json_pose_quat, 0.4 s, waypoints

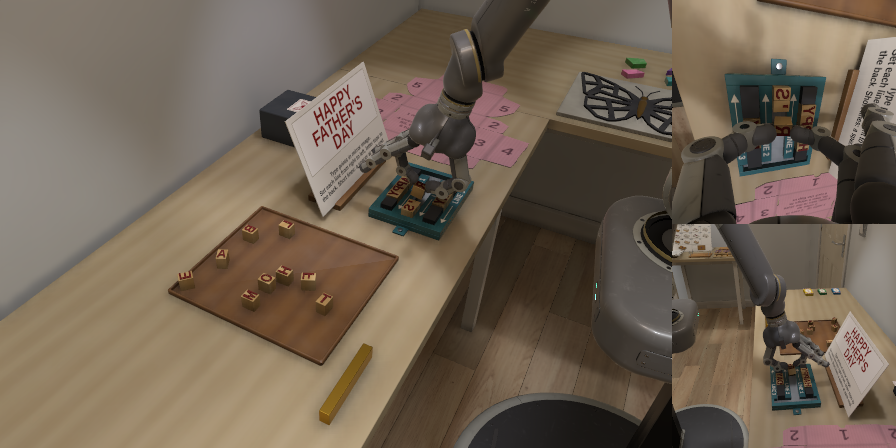R 469 -191 64, 24 -3 -97, 96 -14 24, 16, tips 0 -22 158, 30 107 171, 0 18 161, -30 110 169. Camera 294 713 697, 28 -73 -63, -93 -36 0
{"arm": {"position": [0.469, -0.191, 0.064], "rotation": [0.089, 0.750, 0.650, 0.082], "gripper": 0.016, "thumb": [0.000, -0.022, 0.158], "index": [0.030, 0.107, 0.171], "middle": [0.000, 0.018, 0.161], "ring": [-0.030, 0.110, 0.169]}}

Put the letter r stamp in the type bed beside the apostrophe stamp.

{"arm": {"position": [0.469, -0.191, 0.052], "rotation": [0.097, 0.749, 0.650, 0.082], "gripper": 0.001, "thumb": [0.000, -0.019, 0.156], "index": [0.030, 0.106, 0.171], "middle": [0.000, 0.014, 0.158], "ring": [-0.030, 0.114, 0.166]}}
